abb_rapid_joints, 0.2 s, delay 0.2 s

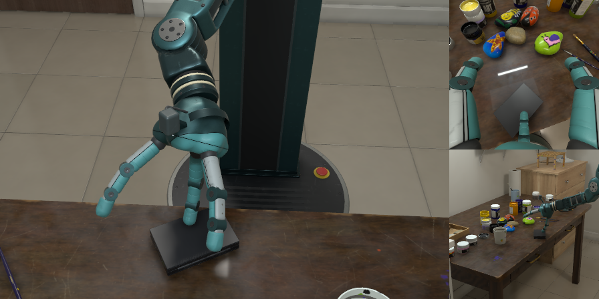R joints 25 14 51 92 -41 30, 583 -141 96, 68 -21 -70, -59 -72 -36, 148, tips 0 -84 153, 73 42 153, -73 42 153. Torso joints 806. Camera 982 -54 606, -72 -3 -69, -5 100 0
MoveAbsJ [25.3,13.7,50.6,92.1,-41.4,30.4], vmax, fine, tool0;
g_MoveTo 147.8;
Set_thumb [0.0,-84.2,152.5];
Set_index [72.7,42.0,152.6];
Set_middle [-72.6,41.9,152.6];
Set_torso [805.6];

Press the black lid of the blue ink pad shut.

MoveAbsJ [25.1,15.6,45.1,96.4,-40.9,25.2], vmax, fine, tool0;
